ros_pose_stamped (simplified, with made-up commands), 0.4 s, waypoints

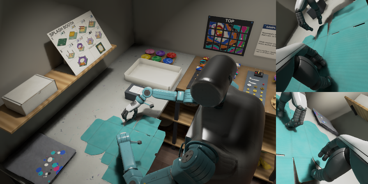R 577 -156 51, 15 19 -97, 60 76 24, 36, tips 15 21 125, 21 72 125, 4 72 125. L 500 27 17, 0 -1 -100, -66 75 -1, 32, tips 15 -24 124, 21 -70 125, 4 -71 125. Base. Camera 0 692 1129, 39 -66 -64, -88 -47 -5
right_pose: {position: {x: 0.5774, y: -0.1564, z: 0.0513}, orientation: {x: 0.327, y: 0.937, z: 0.114, w: 0.038}}
right_gripper: {position: 0.0359}
right_thumb: {thumb_x: 0.0152, thumb_y: 0.0215, thumb_z: 0.1245}
right_index: {index_x: 0.0210, index_y: 0.0723, index_z: 0.1253}
right_middle: {middle_x: 0.0042, middle_y: 0.0725, middle_z: 0.1251}
left_pose: {position: {x: 0.4999, y: 0.0271, z: 0.0171}, orientation: {x: 0.354, y: -0.935, z: 0.003, w: 0.000}}
left_gripper: {position: 0.0321}
left_thumb: {thumb_x: 0.0153, thumb_y: -0.0237, thumb_z: 0.1237}
left_index: {index_x: 0.0210, index_y: -0.0700, index_z: 0.1250}
left_middle: {middle_x: 0.0045, middle_y: -0.0715, middle_z: 0.1248}
base: {forward: 0.0000, left: 0.0000, turn_left: 0.000}

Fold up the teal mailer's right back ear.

right_pose: {position: {x: 0.5787, y: -0.1716, z: 0.0233}, orientation: {x: 0.327, y: 0.937, z: 0.113, w: 0.037}}
right_thumb: {thumb_x: 0.0154, thumb_y: 0.0217, thumb_z: 0.1247}
right_index: {index_x: 0.0210, index_y: 0.0721, index_z: 0.1257}
right_middle: {middle_x: 0.0042, middle_y: 0.0724, middle_z: 0.1251}
left_pose: {position: {x: 0.4973, y: 0.0305, z: 0.0035}, orientation: {x: 0.357, y: -0.934, z: 0.002, w: -0.001}}
left_gripper: {position: 0.0352}
left_thumb: {thumb_x: 0.0153, thumb_y: -0.0218, thumb_z: 0.1238}
left_index: {index_x: 0.0211, index_y: -0.0722, index_z: 0.1257}
left_middle: {middle_x: 0.0045, middle_y: -0.0711, middle_z: 0.1248}
base: {forward: 0.0002, left: 0.0000, turn_left: 0.000}
